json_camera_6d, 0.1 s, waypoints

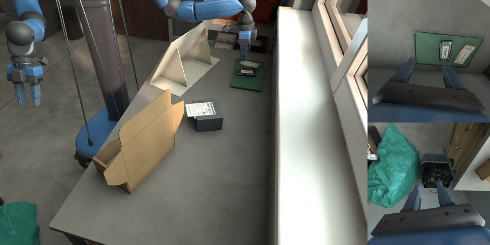R -538 -73 841, -9 94 34, 100 9 1, 40. L 293 -324 1147, 15 74 66, 36 -66 66, 72. Base. Camera 738, 0 -71 -71
{"right": {"position": [-0.538, -0.073, 0.841], "rotation": [0.019, -0.340, 0.940, 0.996, 0.089, 0.011], "gripper": 0.040}, "left": {"position": [0.293, -0.324, 1.147], "rotation": [-0.922, -0.139, 0.361, 0.358, -0.661, 0.659], "gripper": 0.072}, "base": [0.000, 0.000, 0.000]}

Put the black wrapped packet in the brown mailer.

{"right": {"position": [-0.539, -0.073, 0.841], "rotation": [0.013, -0.342, 0.940, 0.996, 0.086, 0.018], "gripper": 0.040}, "left": {"position": [0.316, -0.328, 1.194], "rotation": [-0.957, -0.052, 0.285, 0.241, -0.690, 0.683], "gripper": 0.072}, "base": [0.000, 0.000, 0.000]}
